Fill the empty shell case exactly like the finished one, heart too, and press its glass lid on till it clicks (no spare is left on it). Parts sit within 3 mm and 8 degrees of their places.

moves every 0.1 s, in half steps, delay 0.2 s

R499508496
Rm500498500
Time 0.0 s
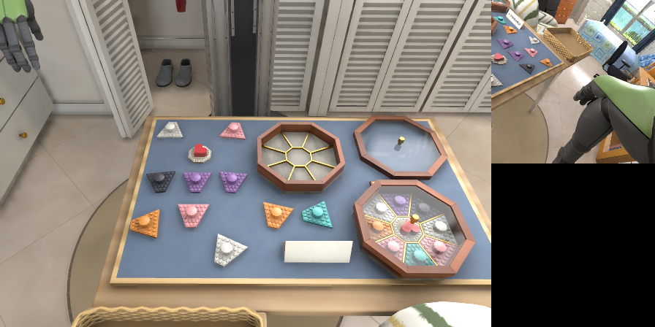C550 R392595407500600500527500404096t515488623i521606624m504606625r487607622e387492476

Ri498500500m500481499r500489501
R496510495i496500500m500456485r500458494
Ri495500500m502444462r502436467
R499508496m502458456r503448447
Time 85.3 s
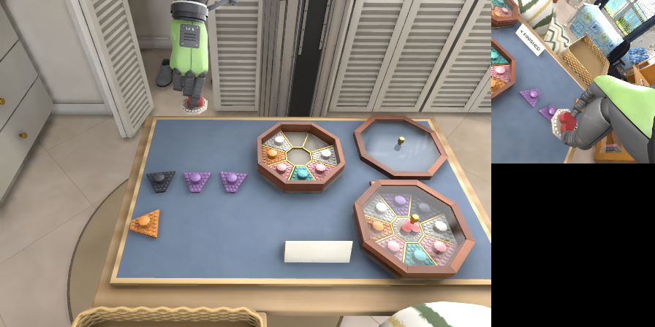C550 R479605381484599501506502400014t516526624i516565625m507545562r490543556e453508449

R577504494492562478500
R569502493495566478500
R562504494499568480500
R557506495502570480500
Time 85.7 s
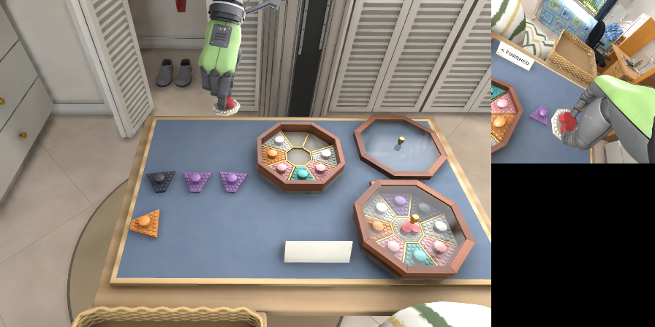C550 R495605380498600498467498405014t516526624i516565625m507545562r490543556e464529458

R555508495505572481500
R555508495508572481500
R556510493510570484500
R556514493514570486500
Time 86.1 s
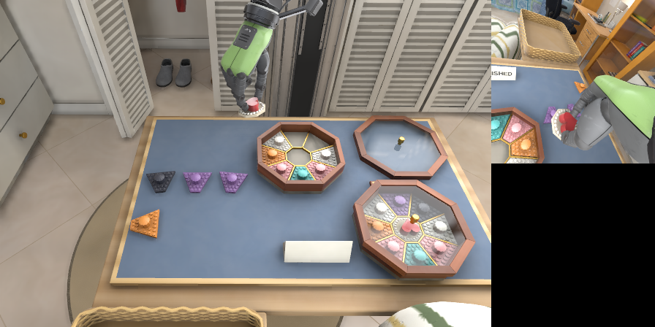C550 R507605379512599498426508434014t516526624i516565625m507545562r490543556e480546457

R556520493518572488500
R556526493521572491500
R555534495522570495500
R552540494523566500500
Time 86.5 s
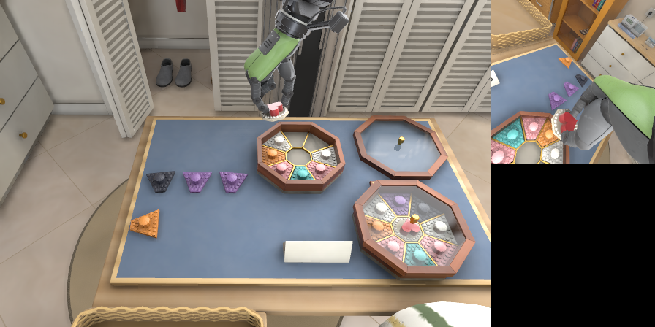C550 R518607378521598500404521480014t516526624i516565625m507545562r490543556e500556448

R547550495524564504500
R543558493525562508500
R533566494523556512500
R523570494520548515500
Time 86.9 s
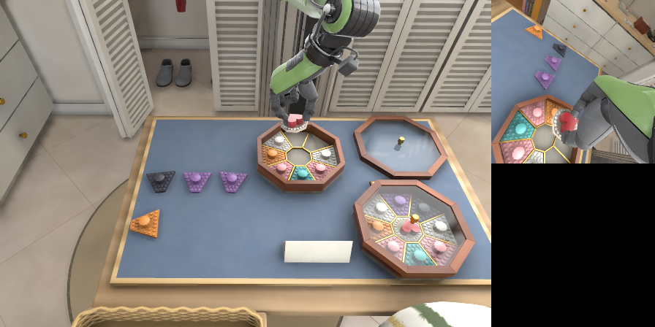C550 R528616377522597505407520530014t516526624i516565625m507545562r490543556e519558434

R513570497514540514500
R506566498509530511500
R503558500502518506500
R500548500498508501500
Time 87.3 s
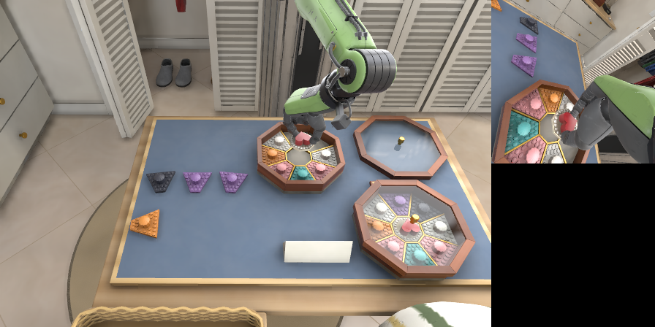C550 R533629377515598511420506560014t516526624i516565625m507545562r490543556e531552420

R500532500
hold
R500506497500500500500
hold
